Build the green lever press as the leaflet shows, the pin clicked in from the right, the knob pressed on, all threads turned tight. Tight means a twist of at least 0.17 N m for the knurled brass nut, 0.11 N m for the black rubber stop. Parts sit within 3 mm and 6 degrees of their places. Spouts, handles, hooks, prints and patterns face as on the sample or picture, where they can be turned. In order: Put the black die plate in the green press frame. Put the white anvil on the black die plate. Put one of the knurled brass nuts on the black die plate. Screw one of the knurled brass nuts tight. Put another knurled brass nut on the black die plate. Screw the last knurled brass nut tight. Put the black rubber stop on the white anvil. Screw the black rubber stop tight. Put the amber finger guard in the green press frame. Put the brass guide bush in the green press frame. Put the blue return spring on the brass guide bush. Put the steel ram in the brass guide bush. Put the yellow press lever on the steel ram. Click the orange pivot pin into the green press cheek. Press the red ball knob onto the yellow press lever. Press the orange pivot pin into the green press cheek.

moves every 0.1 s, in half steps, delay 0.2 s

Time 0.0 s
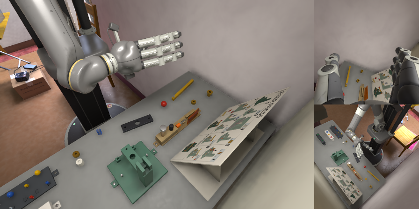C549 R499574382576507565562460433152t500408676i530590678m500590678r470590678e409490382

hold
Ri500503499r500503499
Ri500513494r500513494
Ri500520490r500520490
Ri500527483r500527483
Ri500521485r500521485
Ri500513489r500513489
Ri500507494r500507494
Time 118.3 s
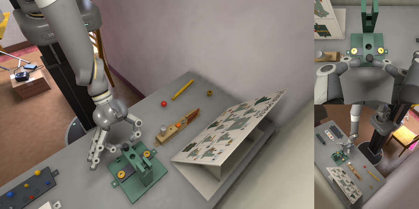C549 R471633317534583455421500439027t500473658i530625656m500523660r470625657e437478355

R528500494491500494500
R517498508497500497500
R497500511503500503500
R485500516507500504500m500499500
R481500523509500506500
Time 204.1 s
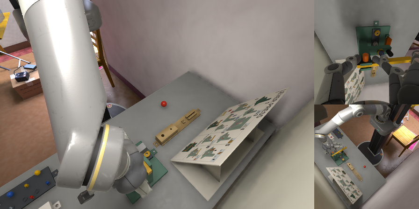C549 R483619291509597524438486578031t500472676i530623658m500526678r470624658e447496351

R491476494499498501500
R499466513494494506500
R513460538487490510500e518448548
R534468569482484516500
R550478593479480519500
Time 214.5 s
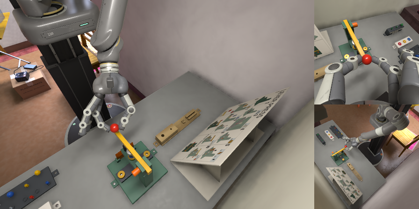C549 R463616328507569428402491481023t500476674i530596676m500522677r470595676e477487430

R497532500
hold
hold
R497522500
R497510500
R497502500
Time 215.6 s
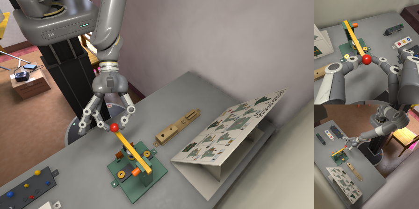C549 R463614327507570429402490480022t500476674i530596676m500522677r470595676e475484430

R499496501e497496503
Re500498503
hold
hold
hold
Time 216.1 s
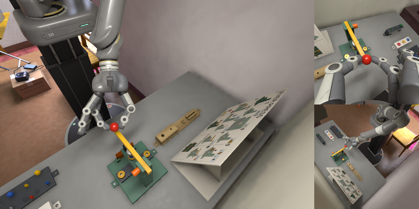C549 R463613327507571430403490480022t500476674i530596676m500522677r470595676e475483430

R499500501
R499502501
R500502500
R500502500
R500502500
hold
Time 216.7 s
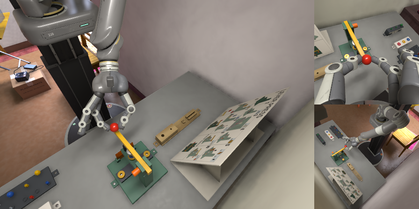C549 R463614327507571430403490480022t500476674i530596676m500522677r470595676e475484430

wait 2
Rt500515495m500476491
Rt500501500m500499500
Rt500499500m500501500
Rt500498500m500502500
Rt500497499m500502499
Rt500493500i500508496m500506499r500508496
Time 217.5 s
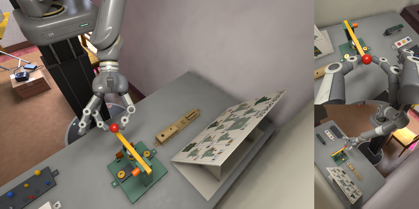C549 R463614327507571429403490480027t500475675i530596676m500525678r470595676e475484430

Rt500493501i500516491m500506500r500517491
Ri500517490r500517490
Ri500516490r500516489
Ri500512491r500513490
Ri500510492r500511492
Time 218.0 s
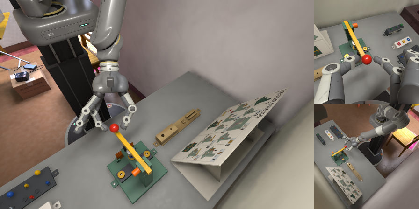C549 R463614327507571429403490480040t500468675i530609668m500531678r470609669e475484430

Rt500499500
Rr500503497
hold
Ri500501499r500502498
R500494500r500503497
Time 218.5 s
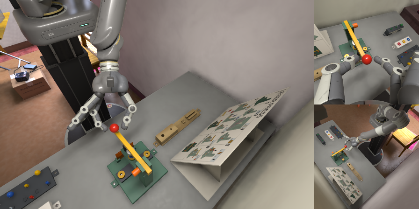C549 R463614327507571429403489480042t500466676i530624658m500531678r470623659e475484430

R499484501
R506470506r500505496
R513452513r500503497
R529452528r500503497
R552464547
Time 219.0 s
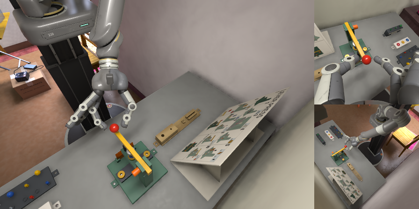C549 R464609328507571430403490480042t500466676i530624657m500531678r470623659e471478434

R570476560
R575480564
R570482560
R560484553
R546488542
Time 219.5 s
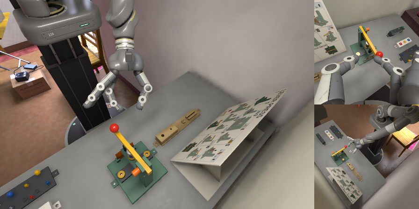C549 R478601341507571430403490480042t500466676i530625657m500531678r470625657e465479455

R530492526
R516496512
R506498503
hold
hold
